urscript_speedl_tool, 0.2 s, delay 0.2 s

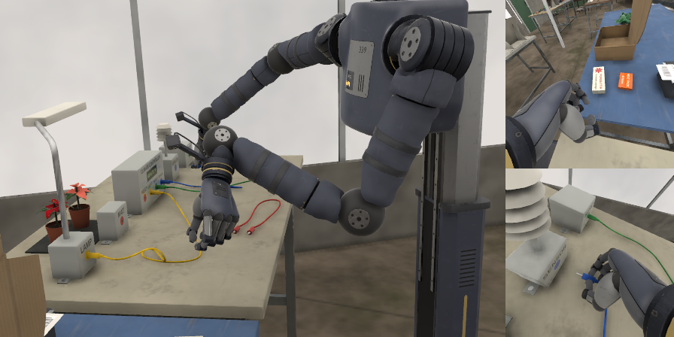R -219 537 1964, -34 94 -8, 15 14 98, 2, tips 18 34 106, 18 57 108, 7 45 62, -10 43 56, -22 42 50. L -130 437 1036, -40 90 -15, -36 0 93, 13, tips 17 -28 106, 17 -67 108, 7 -44 74, -10 -40 66, -21 -40 59. Base. Camera 571, -1 27 96, 100 4 0

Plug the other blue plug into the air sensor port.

speedl(in_tool([0.041, 0.006, 0.026, -0.38, -0.04, 0.06]), a=5) # right
rq_move(254) # right
set_thumb([0.000, 0.000, 0.000]) # right
set_index([0.000, 0.000, 0.000]) # right
set_middle([0.000, 0.000, 0.000]) # right
set_ring([0.000, 0.000, 0.000]) # right
set_little([0.000, 0.000, 0.000]) # right
speedl(in_tool([0.000, 0.000, 0.000, 0.00, 0.00, 0.00]), a=5) # left
rq_move(222) # left
set_thumb([0.000, 0.000, 0.000]) # left
set_index([0.000, 0.000, 0.000]) # left
set_middle([0.000, 0.000, 0.000]) # left
set_ring([0.000, 0.000, 0.000]) # left
set_little([0.000, 0.000, 0.000]) # left
set_base([0.000, 0.000, 0.00])
